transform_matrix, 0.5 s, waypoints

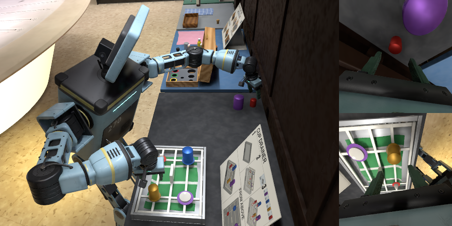R 401 -198 150, -14 21 -97, -84 -54 0, 61. L 571 647 82, 17 19 -97, -77 63 -1, 69. Base. Camera 870 -750 999, -44 67 -60, 87 50 -7
right matrix: 0.525 -0.839 -0.142 0.401 -0.812 -0.544 0.214 -0.198 -0.257 0.004 -0.966 0.150; gripper: 0.061
left matrix: -0.611 -0.773 0.169 0.571 -0.749 0.634 0.192 0.647 -0.255 -0.009 -0.967 0.082; gripper: 0.069
base: 0.000 0.000 0.000

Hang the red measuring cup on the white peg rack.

left matrix: -0.611 -0.773 0.168 0.576 -0.747 0.634 0.200 0.642 -0.261 -0.004 -0.965 0.024; gripper: 0.062
